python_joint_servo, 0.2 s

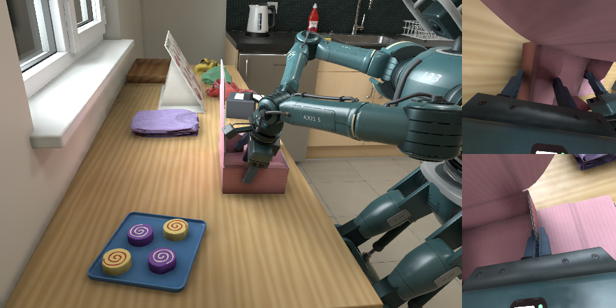R joints 101 34 -116 108 -130 63 -90, 555 -130 27, 64 -1 -77, -1 -100 1, 2. L joints 100 35 -105 89 104 -56 49, 549 91 64, 20 -39 -90, -5 -92 39, 60. Torso joints 256. Base. Camera 646 887 488, -6 -90 -43, -100 5 4
right.servo_j([1.763, 0.593, -2.018, 1.881, -2.269, 1.092, -1.569])
right.gripper.move(0.002)
left.servo_j([1.753, 0.619, -1.837, 1.557, 1.823, -0.974, 0.858])
left.gripper.move(0.060)
torso.move(0.256)
base.move(0.000, 0.000, 0.000)

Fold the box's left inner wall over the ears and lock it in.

right.servo_j([1.745, 0.589, -2.027, 1.867, -2.267, 1.077, -1.576])
right.gripper.move(0.000)
left.servo_j([1.837, 0.546, -1.984, 1.662, 1.552, -0.956, 1.134])
torso.move(0.260)
